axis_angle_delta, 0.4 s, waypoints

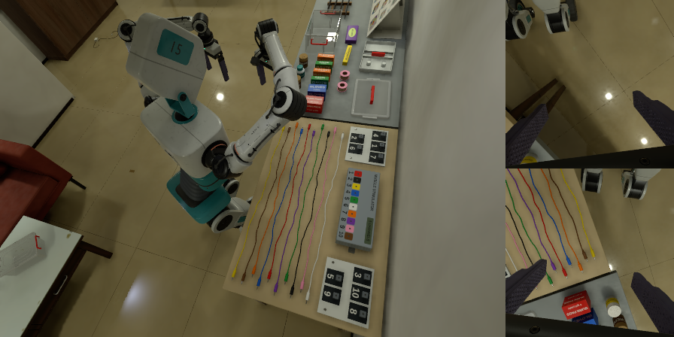R 431 -102 319, 0 0 -100, 0 100 0, 128. L 392 270 243, 0 0 -100, 0 100 0, 128. Base. Camera -129 -765 1129, 25 47 -85, 72 -68 -17

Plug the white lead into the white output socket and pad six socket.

right position: -0.2 0.0 0.1; rotation: -0.01 -1.00 0.03 0.2
left position: -0.2 0.0 0.1; rotation: -0.02 -1.00 -0.01 0.3
base: -0.1 0.0 -2.1
